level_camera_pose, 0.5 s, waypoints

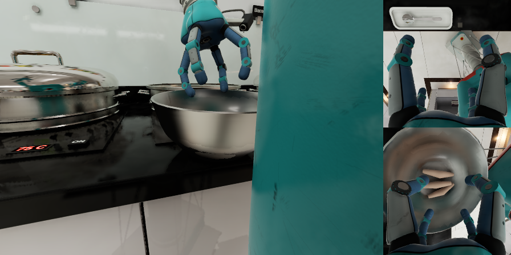R 39 7 272, 18 93 -33, -52 -19 -83, 81, tips 0 -48 123, 47 0 123, 0 47 123, -47 0 123. L -295 -180 78, 0 100 0, 50 0 87, 126, tips 0 73 123, 73 0 123, 0 -73 123, -73 0 123. Camera 993, 0 31 95, 100 0 0
R510502318518593467448481417081t500500500i500500500m500500500r500500500 L426455269500600500550500587126t500500500i500500500m500500500r500500500

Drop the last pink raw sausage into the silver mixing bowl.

R508480322519592467448481417084t500499500i502500500m500502500r498500500
